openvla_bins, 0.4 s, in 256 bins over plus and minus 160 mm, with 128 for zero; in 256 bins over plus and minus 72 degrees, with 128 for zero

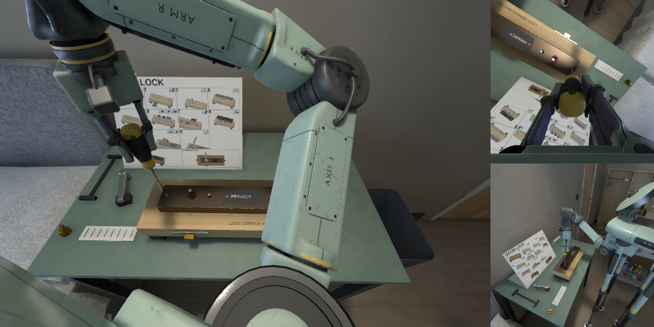R -200 -36 363, 0 67 74, -88 35 -32, 31. Base. Head 22 48. Camera 534, 0 -67 -74

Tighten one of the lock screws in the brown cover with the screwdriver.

128 132 132 128 113 112 0 128 128 128 128 128
